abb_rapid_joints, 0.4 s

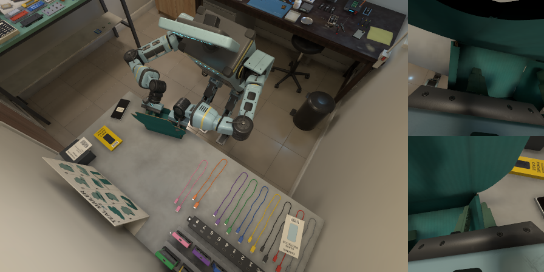R joints 106 36 -76 118 -142 83 -126, 584 -105 902, 71 12 -70, 34 -92 19, 26. L joints 120 26 -89 107 -100 79 -78, 505 35 866, 19 -17 -97, 32 -92 23, 0. Torso joints 340. Base. Camera 840 504 1883, -34 -27 -90, -61 79 -1
T_ROB_R: MoveAbsJ [105.6,35.6,-76.0,117.6,-142.2,83.3,-126.5], vmax, fine, tool0;
T_ROB_R: g_MoveTo 25.5;
T_ROB_L: MoveAbsJ [120.3,25.7,-89.2,106.5,-100.3,79.0,-78.4], vmax, fine, tool0;
T_ROB_L: g_MoveTo 0.0;
Set_torso [340.1];
Set_base [0.0,0.0,0.0];

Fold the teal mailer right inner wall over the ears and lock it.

T_ROB_R: MoveAbsJ [103.1,38.7,-74.6,118.8,-142.5,77.8,-124.9], vmax, fine, tool0;
T_ROB_R: g_MoveTo 13.7;
T_ROB_L: MoveAbsJ [119.7,25.4,-89.7,106.2,-100.7,78.7,-78.3], vmax, fine, tool0;
T_ROB_L: g_MoveTo 0.4;
Set_base [-0.1,0.0,0.0];
